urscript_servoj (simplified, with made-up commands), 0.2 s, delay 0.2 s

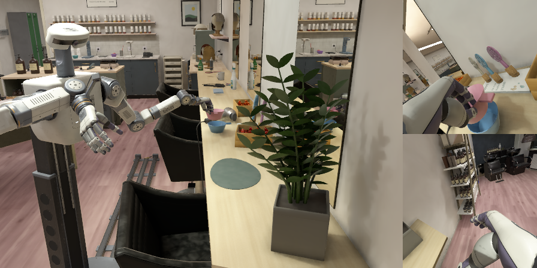R joints 97 66 -77 140 -130 103 -31, 499 -265 354, 67 30 -68, 37 -93 -4, 96, tips 15 -12 123, 21 106 124, 4 106 125, -13 107 122, -28 104 102. L joints -10 42 55 87 13 -51 30, 350 839 152, 29 40 -87, -31 -82 -48, 0, tips 16 -38 124, 22 -55 125, 4 -50 125, -13 -49 122, -27 -50 110. Torso joints 785. Base. Camera 1182 -1070 710, -40 86 -32, 91 42 -1
right: servoj([1.6909, 1.1574, -1.3457, 2.4413, -2.2669, 1.7891, -0.5421])
right: rq_move(0)
right: set_thumb([0.015, -0.012, 0.123])
right: set_index([0.021, 0.106, 0.124])
right: set_middle([0.004, 0.106, 0.125])
right: set_ring([-0.013, 0.107, 0.122])
right: set_little([-0.028, 0.104, 0.102])
left: servoj([-0.1806, 0.7372, 0.9532, 1.5245, 0.2271, -0.8886, 0.5201])
left: rq_move(255)
left: set_thumb([0.016, -0.038, 0.124])
left: set_index([0.022, -0.055, 0.125])
left: set_middle([0.004, -0.050, 0.125])
left: set_ring([-0.013, -0.049, 0.122])
left: set_little([-0.027, -0.050, 0.110])
set_torso([0.785])
set_base([0.000, 0.000, 0.0000])

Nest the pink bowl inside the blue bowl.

right: servoj([1.6909, 1.1560, -1.3461, 2.4402, -2.2671, 1.7897, -0.5421])
left: servoj([-0.1624, 0.7307, 0.9300, 1.4905, 0.1781, -0.8340, 0.5258])
left: set_thumb([0.014, -0.055, 0.117])
left: set_index([0.021, -0.044, 0.121])
left: set_middle([0.005, -0.047, 0.123])
left: set_ring([-0.012, -0.044, 0.120])
